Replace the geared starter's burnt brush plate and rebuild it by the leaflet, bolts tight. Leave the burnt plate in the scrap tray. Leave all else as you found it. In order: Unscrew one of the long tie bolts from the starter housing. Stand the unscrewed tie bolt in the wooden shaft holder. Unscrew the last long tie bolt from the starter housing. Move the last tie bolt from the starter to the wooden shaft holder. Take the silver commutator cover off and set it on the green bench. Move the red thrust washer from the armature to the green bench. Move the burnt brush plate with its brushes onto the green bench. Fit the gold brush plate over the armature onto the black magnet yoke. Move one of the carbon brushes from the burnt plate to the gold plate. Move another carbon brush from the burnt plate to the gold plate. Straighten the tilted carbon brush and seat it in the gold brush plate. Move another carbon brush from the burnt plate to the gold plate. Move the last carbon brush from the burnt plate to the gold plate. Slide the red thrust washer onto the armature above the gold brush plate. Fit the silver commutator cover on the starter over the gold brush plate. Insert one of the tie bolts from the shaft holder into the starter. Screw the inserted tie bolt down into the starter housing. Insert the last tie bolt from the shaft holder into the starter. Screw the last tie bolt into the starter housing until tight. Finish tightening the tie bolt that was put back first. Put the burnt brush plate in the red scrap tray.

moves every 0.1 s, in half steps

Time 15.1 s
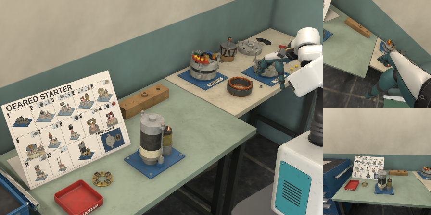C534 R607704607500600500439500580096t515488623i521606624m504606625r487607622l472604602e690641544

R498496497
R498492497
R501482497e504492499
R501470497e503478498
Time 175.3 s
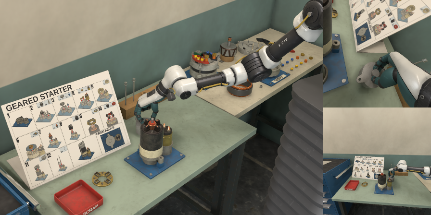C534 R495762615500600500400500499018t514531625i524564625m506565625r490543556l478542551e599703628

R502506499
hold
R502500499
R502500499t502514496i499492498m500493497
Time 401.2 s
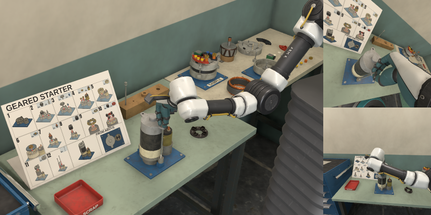C534 R510725560500600501467499594002t515539624i524556625m506555626r490543556l478541551e591696565

Rt500496500i500504500m500504500
Rt500493500i500507500m500509499r500499502l500499501
R503496501t500492500i500508500r500498503l500499503
Rt500495500i499505500m500505499r500498507
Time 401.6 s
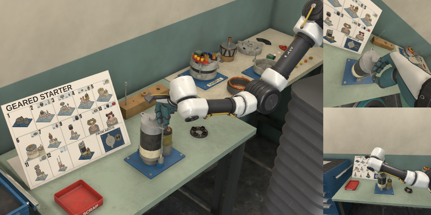C534 R510724560500600501466500594016t515532624i525562625m506563626r490542558l478541552e591696565

Ri499501500m500501500r500500504l501499505
R503494498r500499503
R503490498m500499500r500500502l500500503
R502480499500498500500l500500502
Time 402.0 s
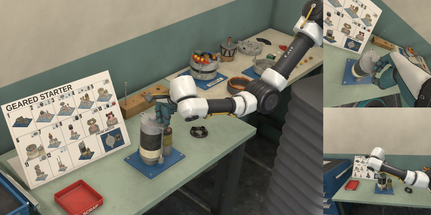C534 R510724560500600500466500594019t515530624i524564625m506564625r490541563l478540557e591696565

R501472502500496500500r500500502
R500470510500492500500r500500502l501500501
R497478524500484500500l501500501
R491486543500476500500
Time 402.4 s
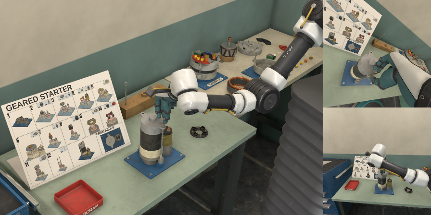C534 R509719562500600500460500592019t515530624i524563625m506563625r490541565l479540559e590697566

R483488560500472500500r500499501
R475486573500470500500
R466484584498468501500
R459484592501466502500
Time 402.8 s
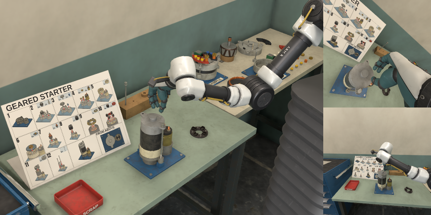C534 R504717577501600500442500581019t515530624i524563625m506563625r490540566l479540559e588701579

R454484595501464502500
R453488593500464500500
R449488591500464500500
R446492591500464500500
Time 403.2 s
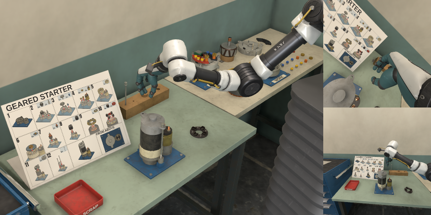C534 R493716596501600500423500564019t515530624i524563625m506563625r490540566l479540559e583699600

R446494588499464503500
R447498590499464503500
R451504587501464502500
R451510587500464500500
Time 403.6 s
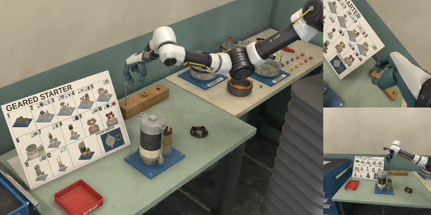C534 R482716614500600501409500542019t515530624i524563625m506563625r490540566l479540559e580693619

R457516585498464501500
R464522585499466503500
R473528581499468503500
R484530572500472500500
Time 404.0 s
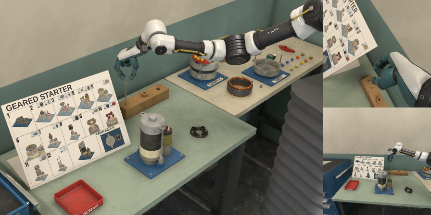C534 R474721632500600500402500519019t515530624i524563625m506563625r490540566l479540559e578685630

R493528561500476500500
R501526550501478502500
R506524540501482502500
R506520527501486502500
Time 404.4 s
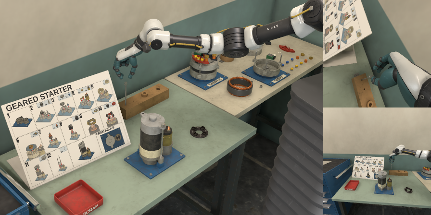C534 R472727643500600500400500503019t515530624i524563625m506563625r490540566l479540559e577681635

R506520513
R505514504500496500500
R503506498
hold
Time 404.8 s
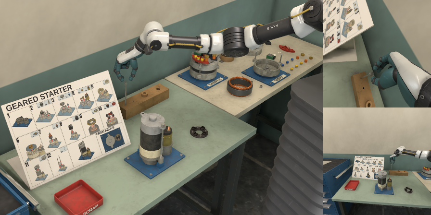C534 R473730645500600500400500499019t515530624i524563625m506563625r490540566l479540559e577681635

hold
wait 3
R505494497
hold
hold
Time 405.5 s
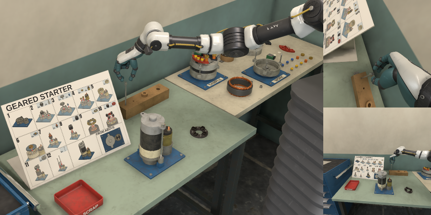C534 R473730644500600500400500499019t515530624i524563625m506563625r490540566l479540559e577681635

hold
R504504499
R503512498
R502516496498498501500
R502514496
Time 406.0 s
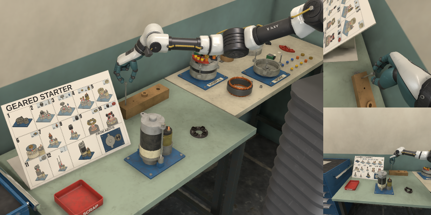C534 R473733644500600500400500499019t515530624i524563625m506563625r490540566l479540559e577682634

R503510498
R504506499
hold
hold
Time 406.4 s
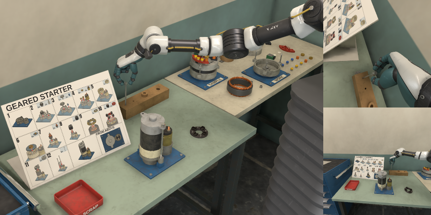C534 R473735644500600500400500498019t515530624i524563625m506563625r490540566l479540559e576682633

hold
Rt500504500i500495500m500495500
hold
Rt500504500i500495500m500495500
Rt500504500i500495500m500495500
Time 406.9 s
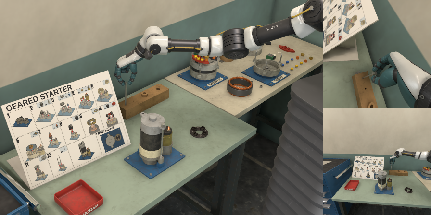C534 R473735644500600500400500498010t515533624i524559625m506559625r490540566l479540559e576682633

Rt500504500i500495500m500495500
Rt500504500i500495500m500495500
Rt500499500i500497500m500495500
Rt501504499i499498499m500499499
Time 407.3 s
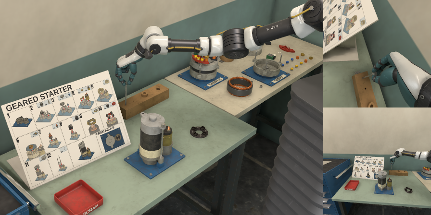C534 R473735644500600500400500498005t515535625i524555626m506554626r490540566l479540559e576682633

Rt501507497i499498498m500499498r500500497l500500498
Rt501506498i499499499m500500499
R503496498t500506498i500497499m500498499r500500497l500500497
Rt500505499m500497499r500501498
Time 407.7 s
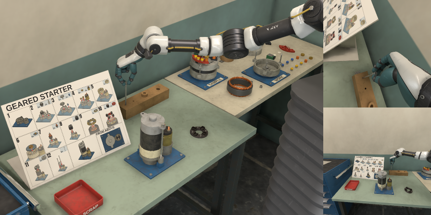C534 R472735644500600500400500498004t515536624i524556625m506555625r490540563l479540557e576682633

Rr500501498
hold
hold
R504480499
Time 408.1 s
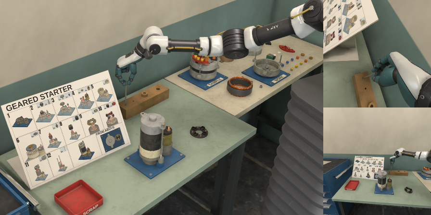C534 R472735644500600500400500498003t515536624i524555625m506554625r490541561l479540556e576682633

R504464499i499496499r500501499l500501499
R504450499
R505446497
R503448498500498500500t501506499m500497499r500500499
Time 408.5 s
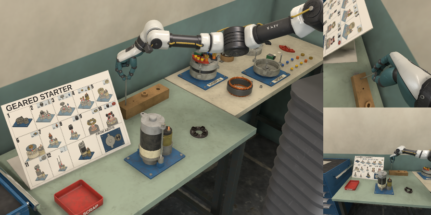C534 R473727644500600500400500498003t515536624i524554626m506554625r490542561l478541555e577680636

R503458498500494500500l501500499
R505466489500484500500
R508468480500472500500
R512464465500466500500r500500499
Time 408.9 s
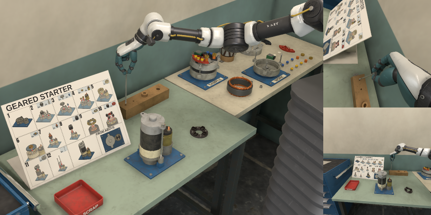C534 R473721642500600500401500487003t515536625i524554626m506554625r490541560l479541554e577678639

R515458455500464500500
R520452445500462500500
R523448438500462500500
R524444433500462500500
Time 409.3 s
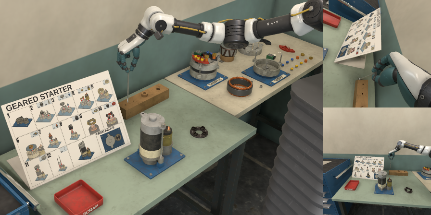C534 R476712632500600500407500462003t515536625i524554626m506554625r490541559l479540554e578676641

R523442428500462500500
R524442425499462498500
R524442423497462499500
R526444421499464498500
